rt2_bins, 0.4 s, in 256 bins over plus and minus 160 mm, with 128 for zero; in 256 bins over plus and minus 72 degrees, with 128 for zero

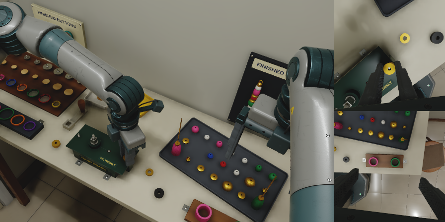R 523 -475 292, 0 0 -100, 0 -100 0, 128. L 496 -145 62, 0 0 -100, -44 -90 0, 24. Camera 136 -456 822, 57 32 -76, 55 -83 7

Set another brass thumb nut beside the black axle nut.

0 128 128 128 128 128 128 0 128 128 128 128 128 216 254
